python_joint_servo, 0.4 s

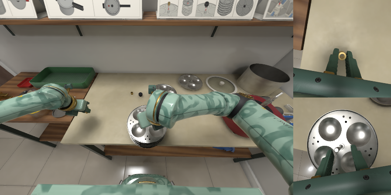R joints 74 17 -78 133 103 -135 -51, 360 -7 160, 34 15 -93, 42 -91 0, 39. L joints 64 74 -72 123 82 -82 -104, 449 341 81, 32 0 -95, 1 -100 0, 17. Torso joints 291. Base. Camera 162 2 542, 64 1 -77, 1 -100 0
right.servo_j([1.296, 0.300, -1.354, 2.316, 1.791, -2.358, -0.887])
right.gripper.move(0.039)
left.servo_j([1.110, 1.292, -1.261, 2.142, 1.428, -1.431, -1.811])
left.gripper.move(0.017)
torso.move(0.291)
base.move(0.000, 0.000, 0.000)

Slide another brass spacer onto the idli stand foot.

right.servo_j([1.250, 0.523, -1.177, 2.372, 1.840, -2.319, -1.113])
left.servo_j([1.232, 1.133, -1.261, 2.322, 1.573, -1.718, -1.586])
left.gripper.move(0.000)
